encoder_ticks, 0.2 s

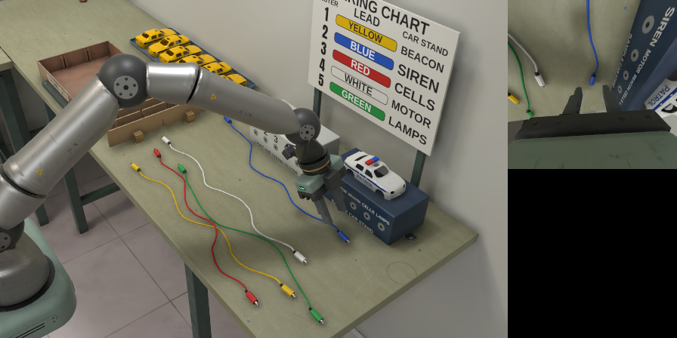R joints 8 46 -21 74 0 44 62, 669 -298 71, 19 -35 -92, 98 15 14, 39. Torso joints 419. Camera -21 -924 919, 47 63 -62, 80 -60 0
2139,2573,1803,2891,2053,2547,2751,39,419

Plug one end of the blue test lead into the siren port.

2142,2581,1805,2887,2055,2543,2750,34,419
